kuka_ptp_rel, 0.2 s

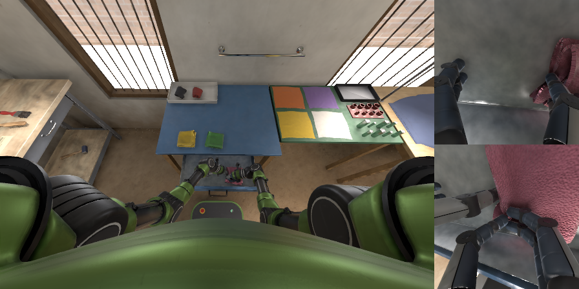R joints 4 -6 62 63 -78 58, 339 -92 679, 0 36 -93, 2 -93 -36, 0, tips 0 -6 143, 12 9 146, -12 5 144. L joints -28 2 59 45 -51 92, 377 -4 667, 0 3 -100, -1 -100 -3, 126, tips 0 72 145, 12 -71 147, -12 -71 146. Torso joints 719. Base. Head 0 63. Camera 94 -1 1705, 45 0 -89, 0 -100 0

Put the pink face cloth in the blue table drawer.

R: PTP_REL {A1 -0.22, A2 -0.13, A3 0.28, A4 0.07, A5 0.10, A6 0.22}
R: SET_thumb({thumb_x 0.0, thumb_y -0.8, thumb_z 0.9})
R: SET_index({index_x 0.0, index_y 1.4, index_z 0.5})
L: GRIP(110.9)
